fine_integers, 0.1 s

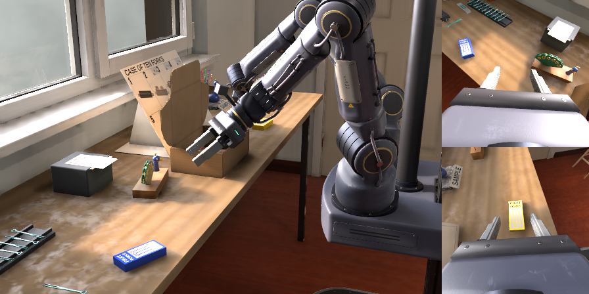R 488 -363 77, -6 -76 -64, -100 8 0, 66. L 440 302 132, 65 46 -60, 58 -82 -1, 66. Base. Camera -42 1397 553, 34 -89 -32, -94 -35 -1
48796,-36327,7722,16261,-17565,7547,6608,44011,30164,13205,-24684,-7784,-12248,6606,0,0,0

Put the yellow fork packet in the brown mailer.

48789,-36329,7736,16261,-17568,7528,6608,42921,35639,12300,-23770,-9120,-11889,6606,7,-13,5
